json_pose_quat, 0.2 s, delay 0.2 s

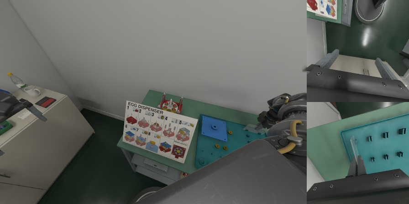R 224 -853 60, 0 1 -100, -74 67 1, 2. L 430 280 439, 0 0 -100, -71 71 0, 110. Base. Camera 124 -30 754, 63 -26 -73, -38 -93 0
{"right": {"position": [0.224, -0.853, 0.060], "rotation": [0.002, -0.407, 0.914, 0.004], "gripper": 0.002}, "left": {"position": [0.430, 0.280, 0.439], "rotation": [0.001, 0.383, -0.924, -0.001], "gripper": 0.110}, "base": [0.000, 0.000, 0.000]}

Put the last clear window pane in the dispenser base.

{"right": {"position": [0.250, -0.838, 0.107], "rotation": [0.002, -0.406, 0.914, 0.002], "gripper": 0.000}}
